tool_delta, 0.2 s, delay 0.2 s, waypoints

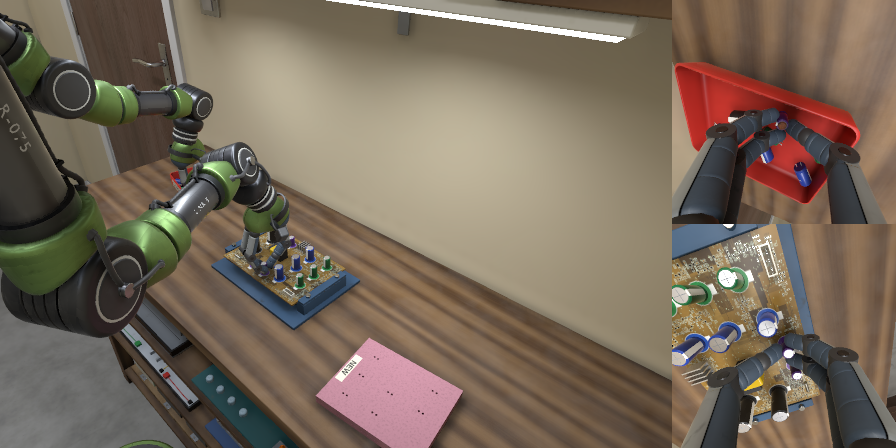R -138 576 715, -9 100 -5, -82 -10 -56, 0, tips 0 -9 144, 12 9 146, -12 8 145. L -361 604 1097, 17 95 25, -70 30 -65, 2, tips 0 10 145, 12 -13 147, -12 -4 145. Base. Camera 1415, 0 56 83, 100 -1 0

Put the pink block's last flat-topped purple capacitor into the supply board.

R501501504499499500499t500506498i500495498m500495498 L500500500500500500498t500498499i500506498m500500500 B499500500
